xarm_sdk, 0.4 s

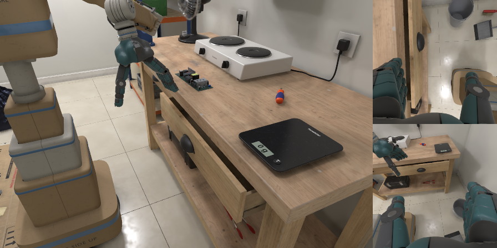R 654 9 334, 3 82 -57, 99 -9 -9, 156, tips 0 -96 181, 43 93 184, 14 93 184, -14 93 184, -43 93 184. L 390 421 206, 24 13 -96, 1 -99 -13, 156, tips 0 97 180, 43 -93 183, 14 -93 183, -14 -93 183, -43 -93 183. Camera 1160 247 564, -78 33 -54, 40 92 -1
right.set_servo_cartesian([654.3, 8.8, 333.7, -171.2, -55.0, 77.5])
right.set_gripper_position(850)
right.move_thumb(0.0, -95.8, 180.6)
right.move_index(42.7, 92.9, 183.7)
right.move_middle(14.2, 92.9, 183.7)
right.move_ring(-14.2, 92.9, 183.7)
right.move_little(-42.7, 92.9, 183.7)
left.set_servo_cartesian([389.5, 421.5, 206.1, -172.5, -14.1, -1.1])
left.set_gripper_position(850)
left.move_thumb(0.0, 96.5, 180.3)
left.move_index(42.7, -93.3, 183.5)
left.move_middle(14.2, -93.3, 183.5)
left.move_ring(-14.2, -93.3, 183.5)
left.move_little(-42.7, -93.3, 183.5)

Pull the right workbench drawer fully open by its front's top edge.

right.set_servo_cartesian([654.0, 8.6, 332.3, -171.2, -55.0, 77.4])
left.set_servo_cartesian([389.1, 423.4, 199.5, -172.6, -14.0, -1.1])
left.move_thumb(0.0, 96.6, 180.2)
left.move_index(42.7, -93.4, 183.4)
left.move_middle(14.2, -93.4, 183.4)
left.move_ring(-14.2, -93.4, 183.4)
left.move_little(-42.7, -93.4, 183.4)
